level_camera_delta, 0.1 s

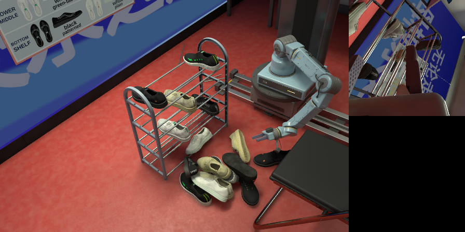R 338 1385 1267, -96 9 -25, 15 -58 -80, 67. Base. Camera 1593, -7 67 74, 99 10 0

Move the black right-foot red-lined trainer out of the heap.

R479507495470501494500 B500500500
